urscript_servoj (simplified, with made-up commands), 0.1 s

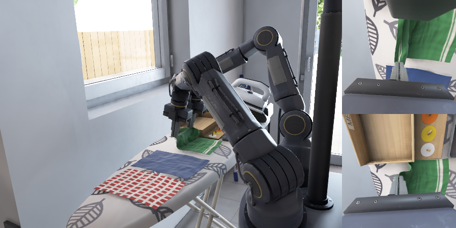R joints 2 24 0 94 -25 51 -79, 521 -273 993, 21 -1 -98, -98 2 -21, 2. L joints -38 58 7 62 -32 68 -38, 527 -138 992, 20 0 -98, -98 4 -20, 2. Torso joints 511. Base. Camera -66 877 1399, 49 -83 -26, -86 -50 -5
right: servoj([0.0265, 0.4109, -0.0055, 1.6442, -0.4442, 0.8974, -1.3722])
right: rq_move(251)
left: servoj([-0.6588, 1.0149, 0.1306, 1.0765, -0.5516, 1.1905, -0.6714])
left: rq_move(251)
set_torso([0.511])
set_base([0.000, 0.000, 0.0000])

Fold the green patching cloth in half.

right: servoj([0.0264, 0.3060, -0.0106, 1.7782, -0.4654, 0.8108, -1.3527])
right: rq_move(255)
left: servoj([-0.7116, 0.9299, 0.1072, 1.2322, -0.5896, 1.1044, -0.5782])
left: rq_move(255)
set_base([0.000, 0.000, -0.0001])
